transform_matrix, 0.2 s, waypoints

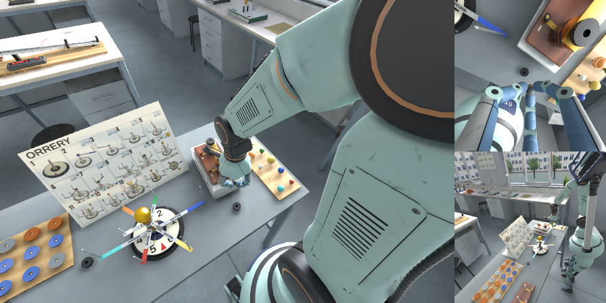R 281 -22 999, 1 -3 -100, -1 -100 3, 11, tips 0 -13 146, 12 7 147, -12 7 147. Base. Camera 34 168 1540, 52 -35 -78, -55 -84 0
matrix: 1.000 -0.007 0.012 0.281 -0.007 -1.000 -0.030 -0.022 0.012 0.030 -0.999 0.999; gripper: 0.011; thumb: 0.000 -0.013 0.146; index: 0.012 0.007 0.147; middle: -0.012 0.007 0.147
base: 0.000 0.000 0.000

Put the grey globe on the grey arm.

matrix: 1.000 0.019 0.010 0.282 0.019 -1.000 -0.018 0.038 0.010 0.018 -1.000 1.012; gripper: 0.000; thumb: 0.000 -0.010 0.145; index: 0.008 0.004 0.144; middle: -0.008 0.004 0.145
